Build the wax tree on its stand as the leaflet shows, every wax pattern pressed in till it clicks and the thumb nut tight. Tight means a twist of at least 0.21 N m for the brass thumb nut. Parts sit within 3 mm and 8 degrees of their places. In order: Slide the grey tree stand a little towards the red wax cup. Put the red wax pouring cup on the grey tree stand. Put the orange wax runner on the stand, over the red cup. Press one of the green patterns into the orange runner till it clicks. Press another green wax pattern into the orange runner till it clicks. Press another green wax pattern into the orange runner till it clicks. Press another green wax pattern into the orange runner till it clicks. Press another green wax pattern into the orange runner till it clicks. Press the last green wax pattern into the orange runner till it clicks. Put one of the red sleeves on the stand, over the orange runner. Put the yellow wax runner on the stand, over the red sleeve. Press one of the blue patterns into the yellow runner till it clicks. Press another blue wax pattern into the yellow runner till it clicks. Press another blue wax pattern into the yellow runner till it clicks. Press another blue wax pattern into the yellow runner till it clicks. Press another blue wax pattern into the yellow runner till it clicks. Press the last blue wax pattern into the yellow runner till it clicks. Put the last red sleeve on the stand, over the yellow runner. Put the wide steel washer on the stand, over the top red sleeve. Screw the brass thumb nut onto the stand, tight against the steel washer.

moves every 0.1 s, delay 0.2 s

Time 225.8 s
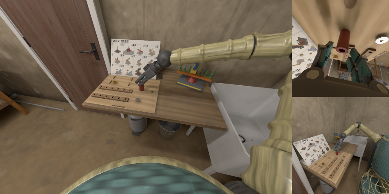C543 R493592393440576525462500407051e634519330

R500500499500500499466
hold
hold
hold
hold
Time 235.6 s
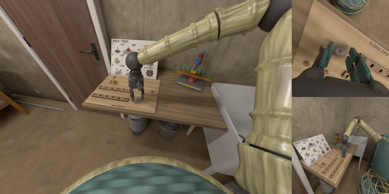C543 R489604364500600500400500493046e595498338

R500503500e501503502
Re502503502
hold
R500500499500500500460
R499500499500500500460
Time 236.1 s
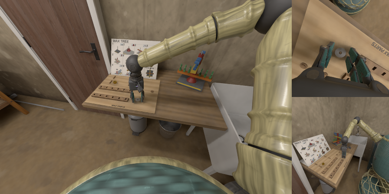C543 R489607364500600500400500493046e595499339

R499499500500500500460
R500499500500500500472
hold
R500500500
hold
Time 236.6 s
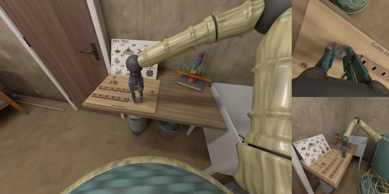C543 R489606364500600500400500493028e596499339

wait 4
R500490500
R503480502500499500500
R513472507500497500500e519496490
R524470513500495500500e529501488
R534471518500494500500e535503485
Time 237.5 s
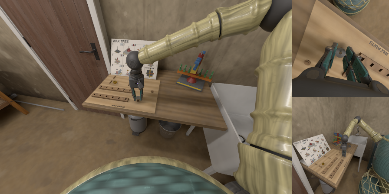C543 R492599365500600500400500491028e600497336

R538474520500494500500e535505485
R540475522500494499500e534506485
R541476523500494499500e532506485
R541477523500495499500e529505484
R541477522500496499500e527506485
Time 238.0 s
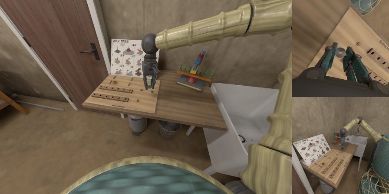C543 R512584377499600500402499479027e619500328

R541476522500496499500e526507485
R541476523501495499500e523507486
R541477523501495499500e521506487
R541477523500496499500e518505488
R542477523500496499500e516506489
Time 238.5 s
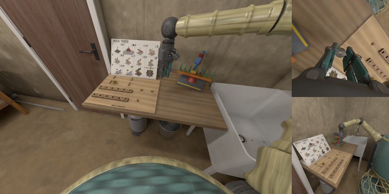C543 R535571389499600500404499471027e633504320

R541478522500496499500e515506490
R541478522500496499500e512505492
R541478523500496499500e511504492
R541479523501495499500e509504494
R542479523501495499500e507504496
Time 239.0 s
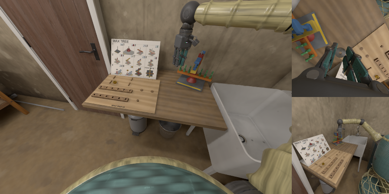C543 R558559401499600500407499463027e641508315

R542479523500495499500e505503497
R541479523500495499500e502502499
R541480523501495499500e502502500
R542482523501494499500e501503501
R540486522500494499500e499503503
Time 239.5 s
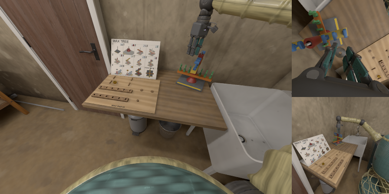C543 R581547414499600500411499454027e644510313

R534492520500494499500e499504504
R524502514501494499500
R515509509501495499500
R506511504
R501509501
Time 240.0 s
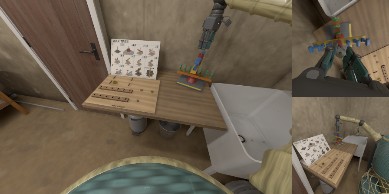C543 R597545423499600500417499445027e645513315

R499505500
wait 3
R499499499
hold
R498498499
hold
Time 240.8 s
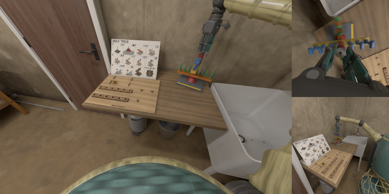C543 R598548423499600501417500444027e645513315

R499499499
hold
hold
R499504500
R499508500
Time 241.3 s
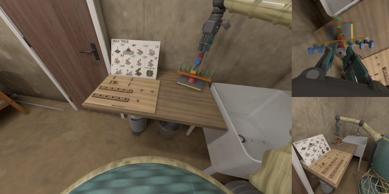C543 R598548423499600501417500444027e645513315

R500509500
R500509500
R499508500
R499506500
hold
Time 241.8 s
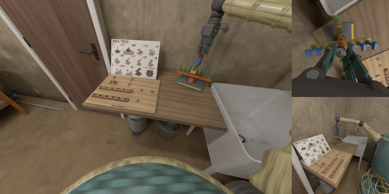C543 R598553423499600501417500444027e646515315

hold
hold
R499501499500500500514
hold
hold
hold
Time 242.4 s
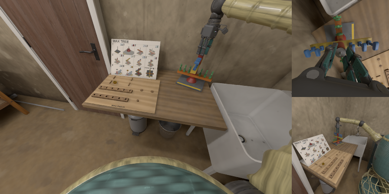C543 R598553423500600501417500444042e647515315

R500494500
R499484500e497498502
R493478499500497500500
R484477499500494500500
R472483498500492500500
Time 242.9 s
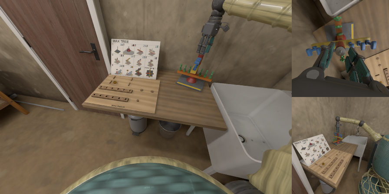C543 R597548423499600501418500443042e645514315

R457494497500490500500e485493510
R449504497500490500500e483496514
R448512498500492500500e483497515
R449516497500493500500e483497515
R449517497500494500500e483498515
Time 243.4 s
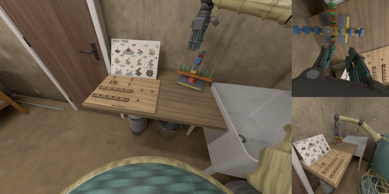C543 R575546422500600501428500430042e637509321

R449519497500494501503e481500517
R449521498500494501500e480500517
R451521497500495500500e478500517
R450520497500495500500e477501518
R450520498500495501500e476502518
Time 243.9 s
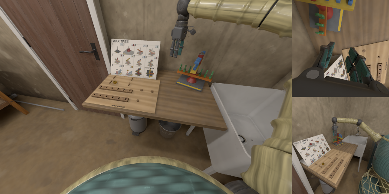C543 R547557420500600500437500422045e625509330

R451520498500496501500e474502518
R451520497500496501500e473502517
R450519497500495501500e471502518
R449519497500495500500e469503518
R450519497501495500500e468504517
